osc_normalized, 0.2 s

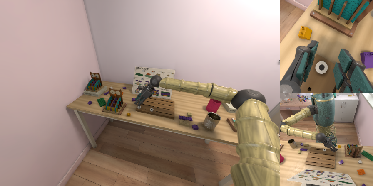R 753 -82 93, 10 56 -82, 98 -18 0, 42. Base. Head -8 33. Camera 139 -13 571, 84 -11 -54, -14 -99 0

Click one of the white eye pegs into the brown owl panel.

[0.001, 0.003, -0.084, 0.000, 0.000, 0.000, 0.24, 0.000, 0.000, 0.000, 0.000, 0.000]
